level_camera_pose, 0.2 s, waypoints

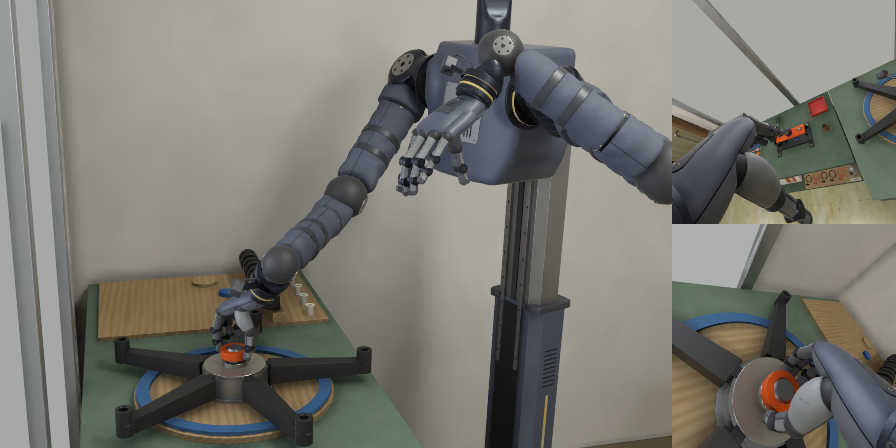R -192 696 1564, -2 100 -2, -80 0 60, 55, tips 16 13 124, 20 82 125, 4 83 125, -12 75 122, -28 76 109. L 157 287 1290, 0 100 0, 86 0 52, 96, tips 15 12 123, 21 -106 124, 4 -106 125, -13 -107 122, -28 -104 102. Base. Camera 796, 0 27 96, 100 -2 0
R452674641498600498420500560055t500500500i500500500m500500500r500500500l500500500 L539572573500600500586500552096t500500500i500500500m500500500r500500500l500500500 B500500500

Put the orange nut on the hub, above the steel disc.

R452674641498600498420500560070t500492500i501508500m500508500r500512500l500512500 L539572572
